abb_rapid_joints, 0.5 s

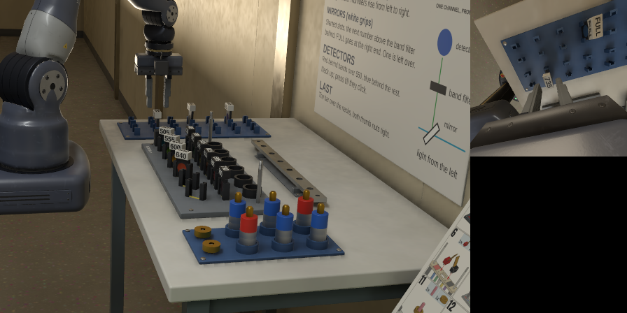R joints -40 27 99 0 54 129, 365 251 86, 1 0 -100, 100 0 1, 31. Torso joints 484. Base. Camera 37 -1519 505, 28 91 -29, 96 -27 6
MoveAbsJ [-39.5,26.6,98.7,-0.3,54.5,129.4], vmax, fine, tool0;
g_MoveTo 30.9;
Set_torso [483.7];
Set_base [0.0,0.0,0.0];

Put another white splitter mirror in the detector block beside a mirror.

MoveAbsJ [-39.6,29.7,100.3,-0.3,49.7,129.5], vmax, fine, tool0;
